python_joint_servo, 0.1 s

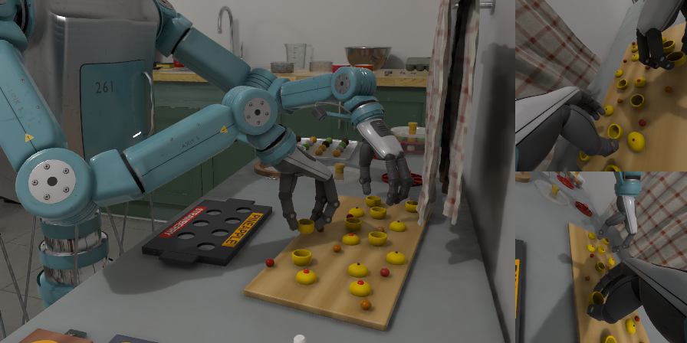R joints 44 14 -38 97 31 -77 2, 544 -49 51, 0 0 -100, 76 65 0, 23, tips 15 25 124, 21 63 125, 4 64 125. L joints 61 17 -42 70 48 -66 -10, 647 104 63, 0 0 -100, -77 64 0, 51, tips 16 -14 124, 21 -80 126, 4 -80 125. Torso joints 233. Base. Camera 724 -769 346, -33 90 -27, 94 35 -1
right.servo_j([0.769, 0.244, -0.660, 1.700, 0.544, -1.344, 0.039])
right.gripper.move(0.023)
right.move_thumb(0.015, 0.025, 0.124)
right.move_index(0.021, 0.063, 0.125)
right.move_middle(0.004, 0.064, 0.125)
left.servo_j([1.070, 0.291, -0.731, 1.222, 0.832, -1.144, -0.169])
left.gripper.move(0.051)
left.move_thumb(0.016, -0.014, 0.124)
left.move_index(0.021, -0.080, 0.126)
left.move_middle(0.004, -0.080, 0.125)
torso.move(0.233)
base.move(0.000, 0.000, 0.000)

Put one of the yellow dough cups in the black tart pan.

right.servo_j([0.696, 0.291, -0.666, 1.870, 0.533, -1.410, 0.086])
right.gripper.move(0.009)
right.move_thumb(0.015, 0.028, 0.124)
right.move_index(0.021, 0.060, 0.125)
left.gripper.move(0.050)
left.move_thumb(0.016, -0.015, 0.124)
